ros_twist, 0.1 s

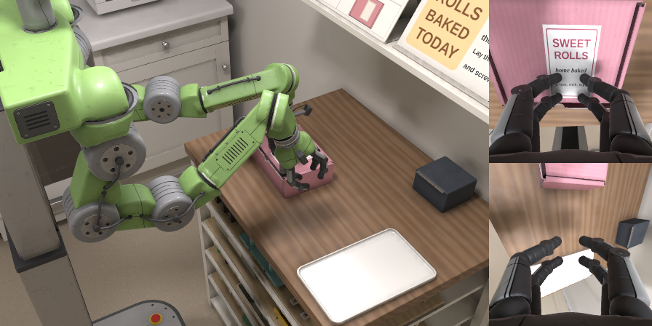R 532 -216 1036, 41 -2 -91, 91 -3 41, 26, tips 19 -21 146, 18 21 147, -18 21 146, -18 -21 146. L 575 -18 946, 5 0 -100, -5 -100 0, 26, tips 18 21 146, 18 -21 147, -18 -21 147, -18 20 146. Base. Camera -59 -1092 1973, 33 69 -65, 89 -45 -3

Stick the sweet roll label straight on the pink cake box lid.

right_twist: {linear: {x: 0.000, y: 0.000, z: 0.000}, angular: {x: 0.00, y: 0.00, z: 0.00}}
right_gripper: {position: 0.026}
right_thumb: {thumb_x: 0.000, thumb_y: 0.000, thumb_z: 0.000}
right_index: {index_x: 0.000, index_y: 0.000, index_z: 0.000}
right_middle: {middle_x: 0.000, middle_y: 0.000, middle_z: 0.000}
right_ring: {ring_x: 0.000, ring_y: 0.000, ring_z: 0.000}
left_twist: {linear: {x: 0.002, y: -0.002, z: 0.031}, angular: {x: 0.00, y: 0.00, z: 0.00}}
left_gripper: {position: 0.027}
left_thumb: {thumb_x: 0.000, thumb_y: 0.000, thumb_z: 0.000}
left_index: {index_x: 0.000, index_y: 0.000, index_z: 0.000}
left_middle: {middle_x: 0.000, middle_y: 0.000, middle_z: 0.000}
left_ring: {ring_x: 0.000, ring_y: 0.000, ring_z: 0.000}
cmd_vel: {linear: {x: 0.000, y: 0.000}, angular: {z: 0.00}}
